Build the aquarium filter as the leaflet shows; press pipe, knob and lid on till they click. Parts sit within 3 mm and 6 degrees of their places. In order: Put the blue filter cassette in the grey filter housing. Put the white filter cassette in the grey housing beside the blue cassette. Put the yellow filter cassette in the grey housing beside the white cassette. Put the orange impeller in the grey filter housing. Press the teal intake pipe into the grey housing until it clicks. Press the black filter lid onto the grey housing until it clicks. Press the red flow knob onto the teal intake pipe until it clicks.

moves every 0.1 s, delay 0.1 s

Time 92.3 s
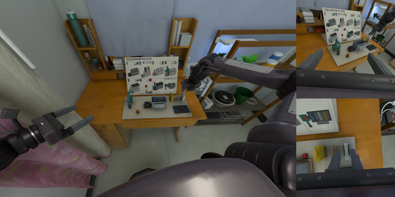C548 R565631381499593536600500503024e606549296 L431587305553531579585486449110e385595182

R501514499
R500513499501500500483
R500509499
R500504498
hold
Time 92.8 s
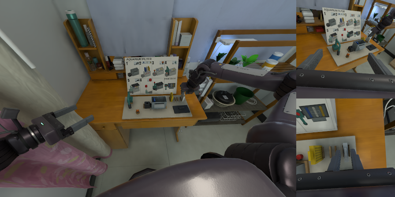C548 R565638381499593537600500503023e605550297 L431587305553531579585486449110e385595182

hold
hold
hold
R500499499500500500497
hold
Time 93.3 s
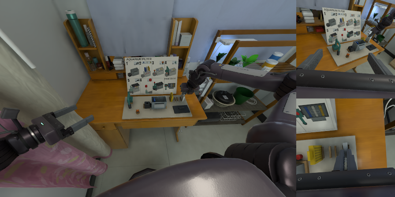C548 R565638381499593536600500503005e605550297 L431587305553531579585486449110e385595182

hold
R500494499500500500508
R500487499
R496476498
R491467496
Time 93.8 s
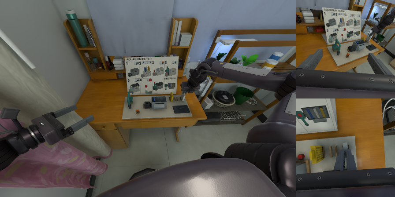C549 R565633381499593537600500503005e606549296 L431587305553531579585486449110e385595182

R479466492
R468469488
R461474486e486484513
R457480484
R455485483
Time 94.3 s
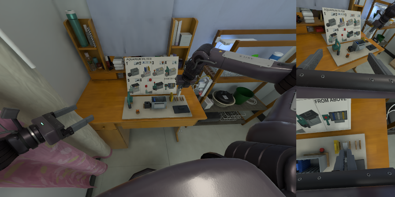C548 R547617375499593537600500503005e601543300 L431587306553531579585486449110e385595182

R455489483
R455491483
R455493483
R459496484
R466499487e475490514
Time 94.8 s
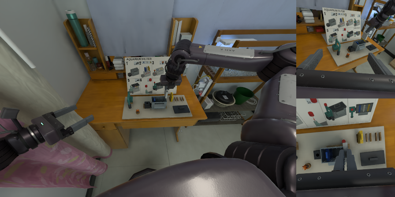C548 R523613366499593536600500503005e589537310 L431587305553530579585486449110e385595182

R477503491
R488505495
hold
R500500499
hold
